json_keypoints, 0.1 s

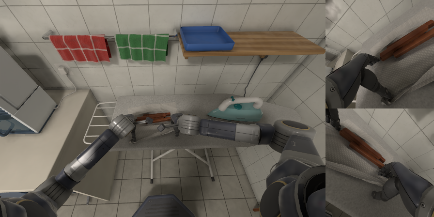R 465 -95 894, 0 0 -100, 100 9 0, 55, tips 15 12 124, 21 82 125, 4 81 125, -13 82 122, -27 84 109. L 478 129 893, -1 0 -100, -98 -18 1, 96, tips 15 12 123, 21 -106 124, 4 -108 125, -13 -107 121, -28 -104 102. Base. Camera 110 -5 1494, 64 -4 -77, -7 -100 0
{"right": {"points": [465.9, -94.7, 1014.2, 428.3, -98.2, 894.3, 502.5, -91.2, 894.0], "thumb": [15.0, 11.7, 124.4], "index": [21.5, 81.5, 125.2], "middle": [4.1, 80.8, 125.2], "ring": [-12.7, 81.9, 121.9], "little": [-27.3, 84.2, 109.3]}, "left": {"points": [478.4, 128.6, 1013.4, 420.7, 118.4, 893.7, 534.8, 139.2, 893.1], "thumb": [14.9, 12.1, 123.0], "index": [21.1, -106.1, 124.1], "middle": [3.9, -107.7, 124.7], "ring": [-13.0, -106.5, 121.2], "little": [-28.3, -104.0, 102.4]}, "base": [0.0, 0.0, 0.000]}

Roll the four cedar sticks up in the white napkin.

{"right": {"points": [465.7, -94.9, 1011.8, 427.6, -98.2, 892.3, 500.4, -91.4, 891.3], "thumb": [15.1, 11.8, 124.4], "index": [21.5, 81.7, 125.2], "middle": [3.3, 78.3, 124.4], "ring": [-12.7, 82.0, 121.9], "little": [-27.2, 84.4, 109.2]}, "left": {"points": [475.6, 127.2, 1010.9, 416.3, 116.6, 892.0, 530.4, 137.4, 889.9], "thumb": [14.9, 12.7, 122.7], "index": [21.0, -105.9, 124.3], "middle": [3.8, -100.4, 126.5], "ring": [-12.9, -106.7, 121.1], "little": [-28.4, -104.3, 102.5]}, "base": [-0.1, 0.2, 0.000]}
